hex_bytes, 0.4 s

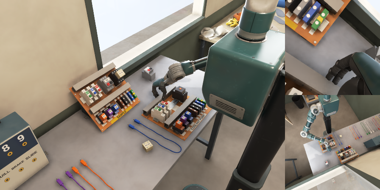R 76 839 961, 6 100 -4, -76 7 65, 26, tips 15 24 125, 24 65 126, 6 65 125, -10 43 55, -22 42 51. Base. Camera 883, -2 65 76, 100 3 0

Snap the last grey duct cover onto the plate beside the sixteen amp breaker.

8027EF8337297E9804E22800800800800800800800800800800800800800800800800800800
